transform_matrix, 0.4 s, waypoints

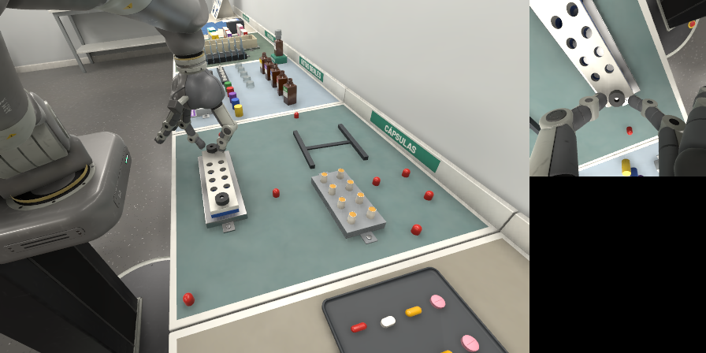R 363 88 67, 0 0 -100, -82 57 0, 33, tips 0 -29 176, 30 123 159, 0 27 178, -30 125 157. Base. Camera 361 -472 407, 18 74 -65, 96 -28 -6
matrix: -0.570 -0.822 -0.001 0.363 -0.822 0.570 0.005 0.088 -0.003 0.003 -1.000 0.067; gripper: 0.033; thumb: 0.000 -0.029 0.176; index: 0.030 0.123 0.159; middle: 0.000 0.027 0.178; ring: -0.030 0.125 0.157
base: 0.000 0.000 0.000

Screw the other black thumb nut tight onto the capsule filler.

matrix: 0.122 -0.993 0.001 0.364 -0.993 -0.122 0.001 0.088 -0.001 -0.001 -1.000 0.067; index: 0.030 0.125 0.156
